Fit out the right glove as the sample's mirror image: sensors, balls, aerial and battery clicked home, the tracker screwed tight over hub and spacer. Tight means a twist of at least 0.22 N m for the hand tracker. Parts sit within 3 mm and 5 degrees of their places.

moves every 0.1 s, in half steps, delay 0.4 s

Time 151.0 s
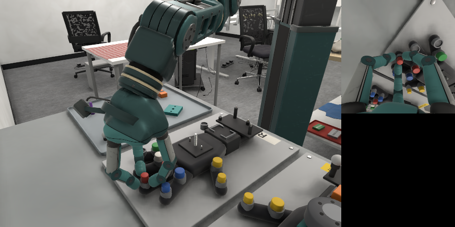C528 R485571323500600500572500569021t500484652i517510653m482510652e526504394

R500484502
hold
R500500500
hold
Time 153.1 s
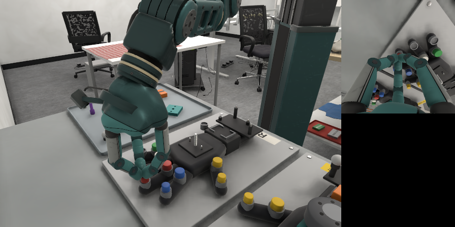C528 R485567323500600500572500569000t500492653i506504654m493504653e527504394

R504560506i494496498
hold
R504560506t500504498
R504548504i494497498
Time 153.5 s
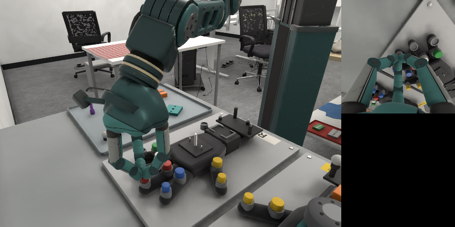C528 R485568323499600498572502569000t500493653i506503652m493504652e526504394

R502524500
R500506498t500504498i495497498m505497498
R500496498
R500494500
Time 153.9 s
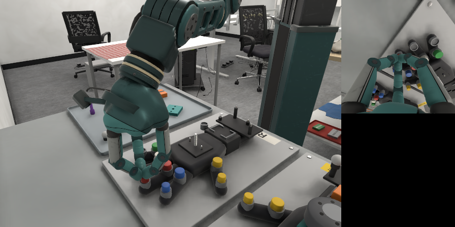C528 R485568323499600498572502569000t500493653i506503652m493504652e526503394

R502494502
hold
Rt500503498
hold
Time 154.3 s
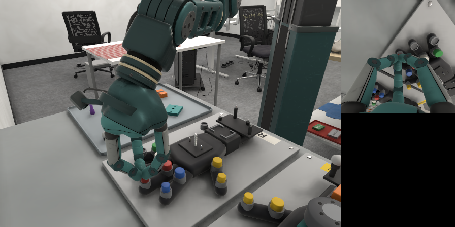C528 R485567323500600500572499569000t500492653i507504653m493504652e527504394

hold
Ri495497497
Rt500500498i499499498m502499498
Rt500493499i506503499m495503499
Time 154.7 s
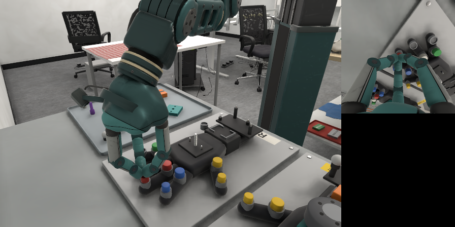C528 R485567323500600500572500569000t500492653i507504653m493504652e527504394

Rt500488500i510506500m491505500
Ri510506501
Rt500495501
R500502500i503501500
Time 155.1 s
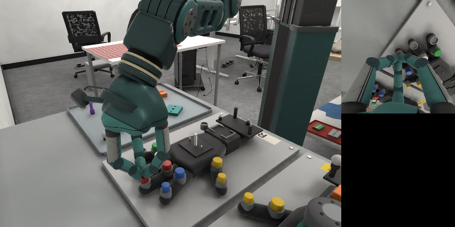C528 R485567323500600500572500569000t500491652i507504652m493504652e527504394

R500514500
R500524500
R500520502i499500500
hold
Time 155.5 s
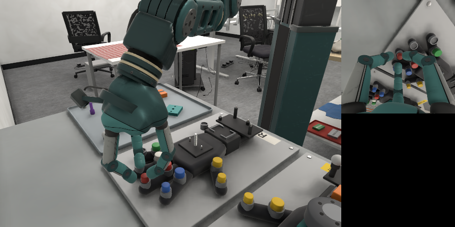C528 R485567323500600500572500569022t500480652i517510653m485509652e527504394

Rt500501500
hold
Rt500503500i497499500m502499500
Rt500505500i496497500m504498500
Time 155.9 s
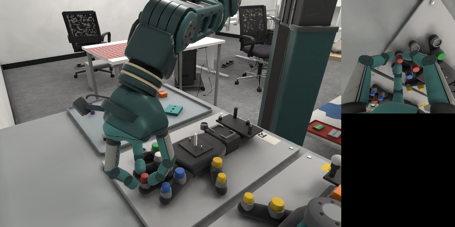C528 R485570323500600500572500569022t500481653i517510653m484509652e526504394

Rt500505500i495497500
Rt500505500i495497500m501500500
R500500500t500505500i497499500
Rt500505500i500500499
Rt500505500i500500499
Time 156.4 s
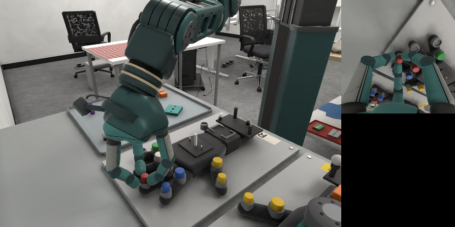C528 R485570323500600500572500569017t500484653i515508653m485509653e526504394

hold
Rt500511494i483490491m516491492
Rt500521485i470483478m529484479
Rt500528478i462478467m537479468
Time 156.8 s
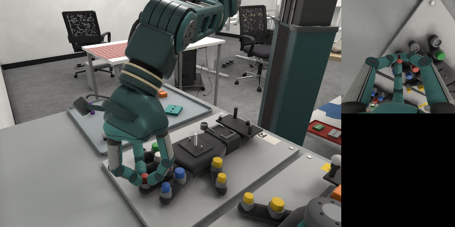C528 R485570323500600500572500569011t500490653i513507653m485509653e527504394

R500498500i464479467
R502498500t500524482
R502498500
hold
hold
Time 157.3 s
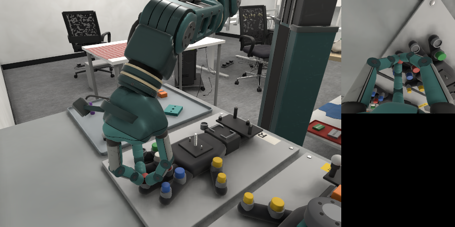C528 R485570323500600500572500569006t500494651i511506652m487507652e526504394

R502496500
hold
Ri464480468m537480468
Rt500523483i464480468m537480468
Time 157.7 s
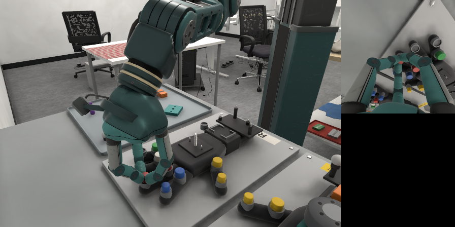C528 R485570323500600500572500569004t500495650i510506652m487507652e526504394

R498500502i464481468m537480468
Ri464481468m537481468
Rt500522485i466482471m535482471
R500494500t500519487i468484475m532484475
R500492500t500517488i470485477m530485477
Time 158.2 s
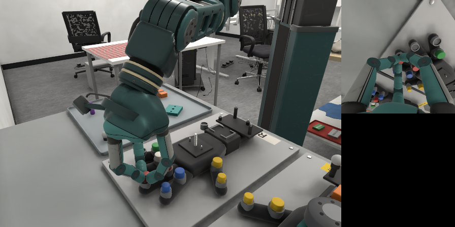C528 R486570323500600500572500569004t500495650i510506652m487507652e527504394

R500494500t500516490i471486479m529486479
Rt500515490i472487480m528487480
Rt500515491i473488481m527487481
Rt500514492i473488482m527488482
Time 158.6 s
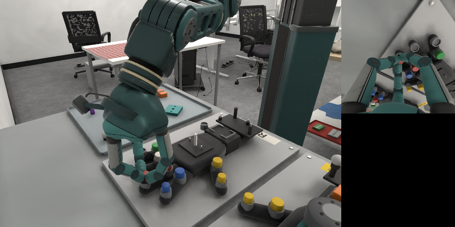C528 R485570323500600500572500569004t500495650i510506652m487507652e527504394

R500500500i474488482m526488482
R498502500t500514492i474489483m526488483
R498504500i474489483m526489483
R498506500i474489483m526489483
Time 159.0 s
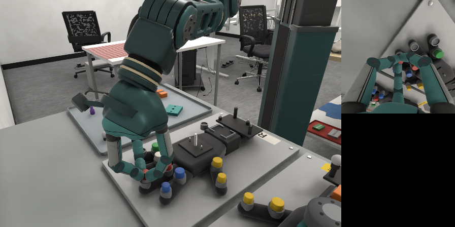C528 R485568323500600500572500569005t500495650i510506652m487507652e527504394

R500510500t500513492i474489483m526489483
R500510500i474489483m526489483
R500508500i474489483m526489483
R500508500i474490483m526489483
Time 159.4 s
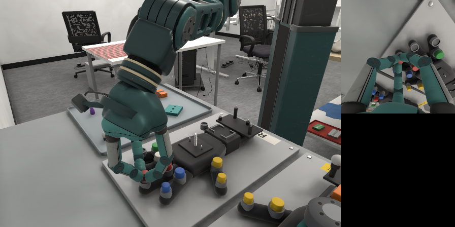C528 R485569323500600500572500569005t500494651i511506652m487507652e526504394

Ri474490483m526489483
Ri474490483m526490483
Ri474490483m526490483
Rt500510494i480492488m520492488
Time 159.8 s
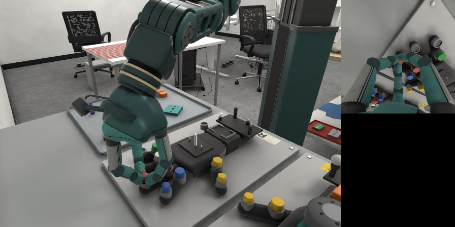C528 R485570323500600500572500569005t500494651i511506652m487507652e526503394

Rt500503498i493497497m507497497
Rt500499500i501500500m500500501
Rt500499500m499500500
Rt500498500i501501500m499501500
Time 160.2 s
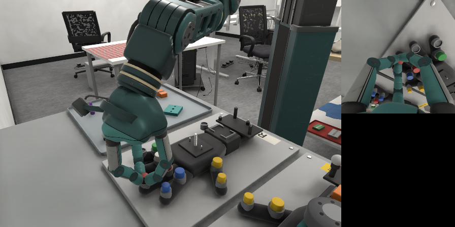C528 R485570323500600500572500569005t500494651i511506652m487507652e526503393

Rt500498500i501501500m499501499
Rt500493500i504502499m496502499
Rt500492501i505503500m495503500
Rt500492501m496502500
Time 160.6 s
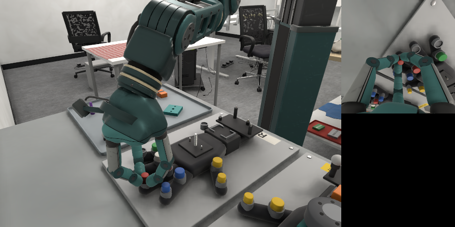C528 R485571323500600500572500569009t500493651i512507653m485509653e526503394

Ri501500501m500500501
R500496500m503499500
R500480500
R500468500m503498500
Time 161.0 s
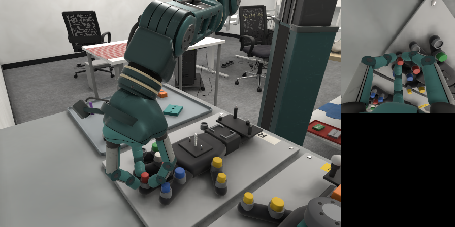C528 R485571323500600500572500569020t500485652i516509652m481511652e526503394

R500476500
R500492502
hold
hold
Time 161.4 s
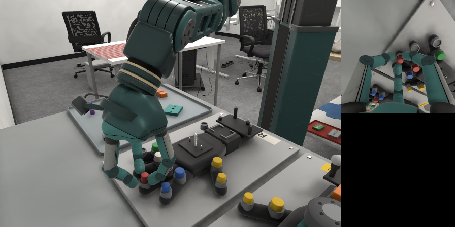C528 R485569323500600500572500569021t500482652i516509653m483510652e526504394

Rt500502500i497498500m503499500
Rt500504500i495497500m504497500
Ri495497500m505497500
Rt500504501i495497500m505497500
Rt500504500i495497499m505497499
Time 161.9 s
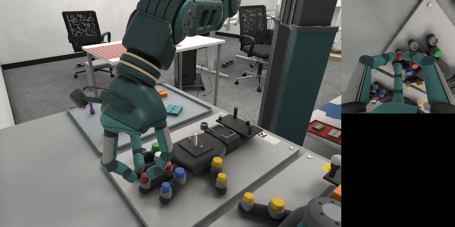C528 R485567323500600500572500569020t500482652i516509653m484509653e526504394

Rt500505500i494497499m505497500
Rt500506500i495497500m505497500
Rt500505500i496498500
Ri498499499m502499499
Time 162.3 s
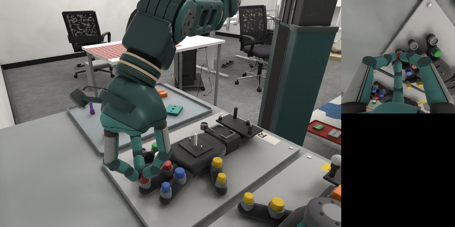C528 R485567323500600500572500569008t500487653i511506653m490506653e526504394

R500502500t500505497i493496496m507496496
R500506500t500505497
R500518502
R502532504m507496497
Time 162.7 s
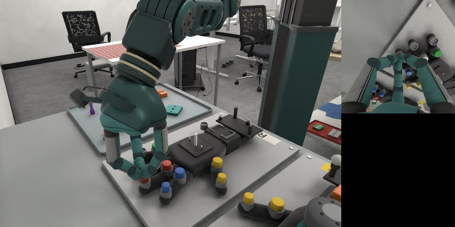C528 R485567323500600500572500569000t500492653i507504654m493504654e526504394

R504544506
R505556508
R505562510
R505566510m506497498
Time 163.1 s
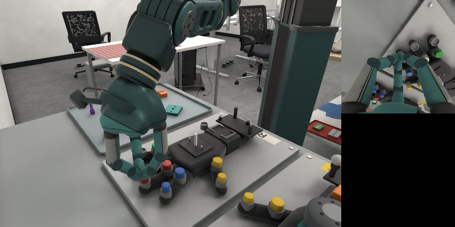C528 R485567323500600499572501569000t500492653i507504653m494504653e526504394

R505566510
R493510489502500498500t500504498
Rt500503498i495497498m505497498
R493512489t500501499i498499499m502499499
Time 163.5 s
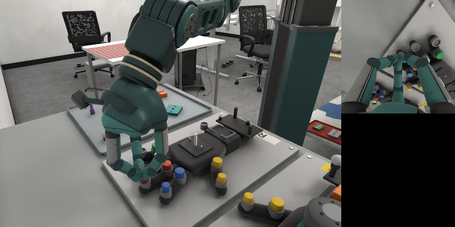C528 R485568323499600497572503569000t500492653i507504652m494504652e526502393

Rt500500499i501500499m499500499
R504494504498500502500t500499500i501501500m499501500
R504494504
Rt500495500i506503500m494503500
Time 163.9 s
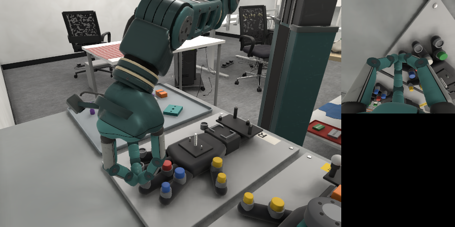C528 R483569321500600499572501570000t500492653i507504653m493504653e526502393

Rt500491500i510506500m490506500
Ri511507500m489507500
Rm495503500
Ri501501500
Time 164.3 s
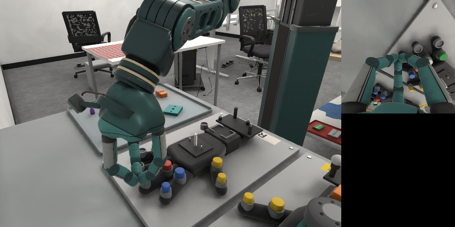C528 R484568321499600498572502569002t500490653i508505653m492505653e526502393

Ri498499500m501499500
R502500504
R507500513502500500500
R511498515
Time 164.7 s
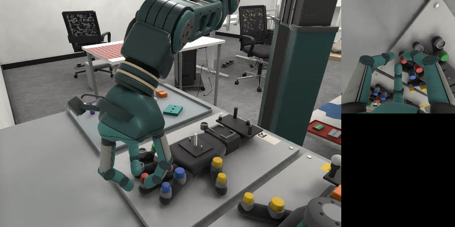C528 R484569321499600498572502569023t500482653i518511652m483510653e526502393

R507498509
hold
hold
R498502498
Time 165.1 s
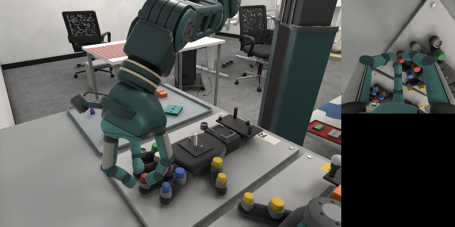C528 R484569322499600499572502569021t500482653i516509652m484509653e527504395

R496508496502502498500
R496510496
R496506498
hold
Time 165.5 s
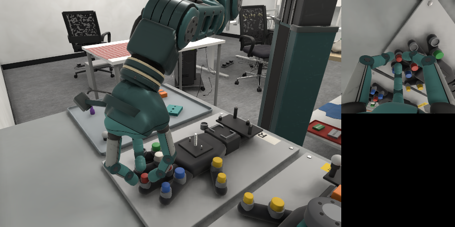C528 R485569323499600499572502570021t500482653i516509652m484509653e527506396

hold
hold
Rt500505500i496498500m505497500
hold
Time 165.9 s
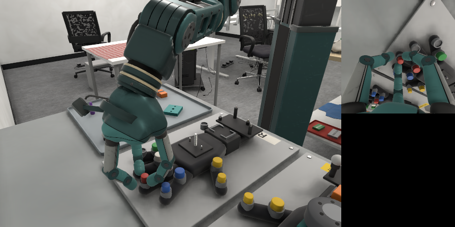C528 R485571323500600500572500569021t500482653i516509652m484509653e526503394

Rt500505500i496498500m501500500
Rt500505500i496498500
Rt500505500i500500499
Rt500505500i500500499
Rt500505500i501500500
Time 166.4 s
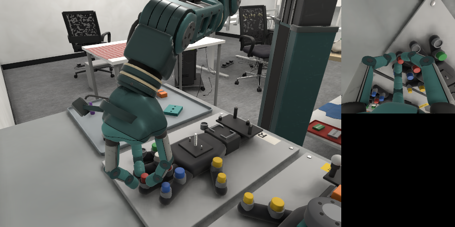C528 R485570323500600500572500569014t500486653i513508653m485508653e526503394

Rt500503498i495497498m506497497
Rt500511493i483490491m518490490
Rt500519487i474485481m528484481
R500498500t500518488i474485481m527484481
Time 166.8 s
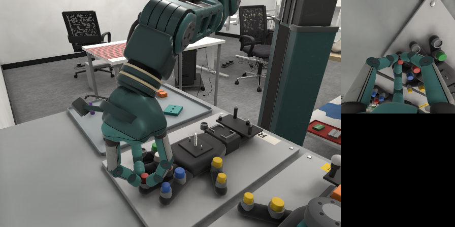C528 R485570323500600500572500569012t500491653i513507652m484509653e526503394

R500496500
R502498500i474485480m529483478
Rt500516488i471484476m532481474
Rt500518487i469483474m534481472
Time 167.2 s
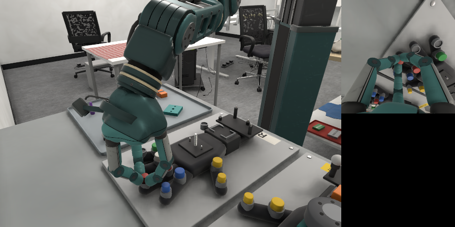C528 R485570323500600500572500569004t500497650i510506651m486508652e526503394

Rt500520485i467481470m536479469
R502498502t500519486
Rt500517486m533481470
Rt500514488
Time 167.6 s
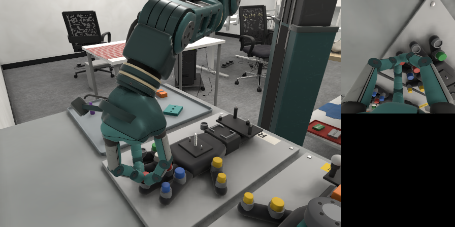C528 R485570322500600500572500569002t500499649i510506651m487508652e526503394

hold
R500500500
R500498500
hold
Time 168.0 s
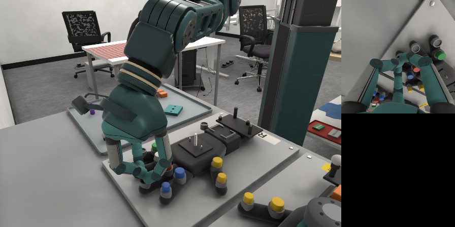C528 R485570323500600500572501569003t500505645i511506652m489506651e526503394

Rt500513490
hold
Rt500511492i468482472m531482474
R500498500t500506496i474485480m525486482
R500494500t500502498i479488485m520489486
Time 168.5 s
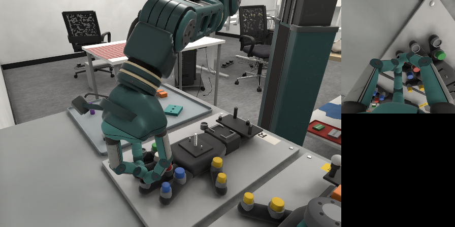C528 R485570323500600500572500569004t500505644i511506652m489506651e526503394

R500492502t500501499i481489486m518489487
Rt500501500i482489488m517490489
Rt500501500i482490488m516491489
Ri483490489m516491490
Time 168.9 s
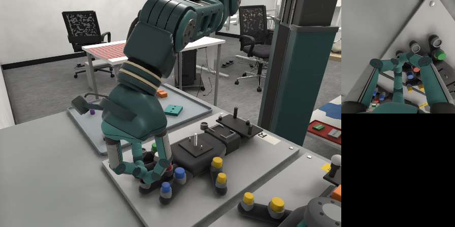C528 R485569322500600500572500569004t500505645i511506652m489506651e526503394

Rm515491490
R500502498t500501500i484491489
R496506494t500499500
R496510494m515492491
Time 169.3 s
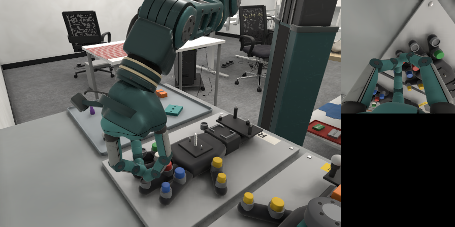C528 R485568323500600500572500569003t500504645i511506652m489506651e526504394

R498510496i484491490
R500508500t500501500i483490489m516491490
R500506500
Rt500503499i481489487m518490488
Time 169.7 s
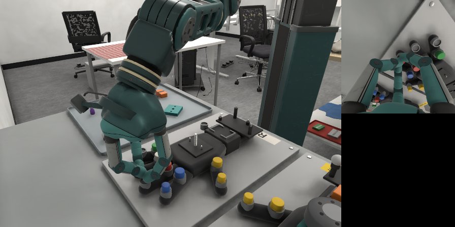C528 R485569322500600500572500569003t500504645i511506652m489506651e526503393

Rt500504497i479488485m520489486
Rt500505497i478487484m521488485
Rt500502498i480488486m519489487
Rt500492503i490494493m509495494
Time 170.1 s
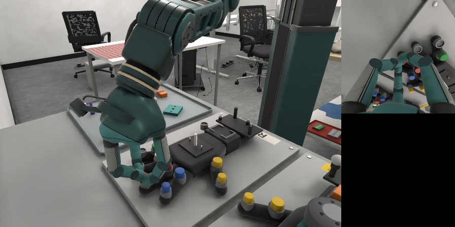C528 R484570322500600500572501569003t500504645i511506652m489506651e526501392

R500502502t500480506i502501499m498501499
Rt500477507i507504501m494504501
Ri508505502m493504502
Rt500492502
